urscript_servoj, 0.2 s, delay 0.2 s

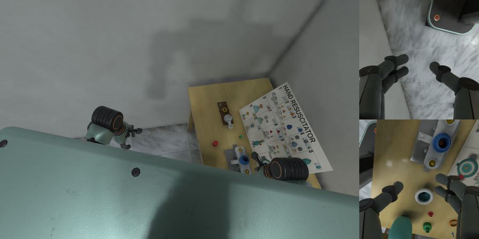R joints -36 19 129 16 -91 61, 229 -281 898, 1 1 -100, 65 -76 -1, 53, tips 0 -35 145, 12 35 146, -12 34 147. L joints -27 15 128 13 -100 19, 271 277 918, 0 0 -100, -99 -17 0, 34, tips 0 26 145, 12 -25 147, -12 -25 146. Torso joints 866. Base. Camera 110 12 1605, 41 8 -91, 20 -98 0
servoj([-0.6274, 0.3288, 2.2540, 0.2780, -1.5905, 1.0632]) # right
rq_move(149) # right
set_thumb([0.000, -0.035, 0.145]) # right
set_index([0.012, 0.035, 0.146]) # right
set_middle([-0.012, 0.034, 0.147]) # right
servoj([-0.4667, 0.2589, 2.2340, 0.2320, -1.7451, 0.3332]) # left
rq_move(185) # left
set_thumb([0.000, 0.026, 0.145]) # left
set_index([0.012, -0.025, 0.147]) # left
set_middle([-0.012, -0.025, 0.146]) # left
set_torso([0.866])
set_base([0.000, 0.000, 0.0000])

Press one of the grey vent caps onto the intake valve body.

servoj([-0.7041, 0.3497, 2.2598, 0.2888, -1.5152, 0.7681]) # right
set_middle([-0.012, 0.034, 0.146]) # right
servoj([-0.4666, 0.2571, 2.2345, 0.2301, -1.7458, 0.3321]) # left
rq_move(186) # left
set_thumb([0.000, 0.026, 0.146]) # left
set_base([0.000, 0.000, 0.0006])
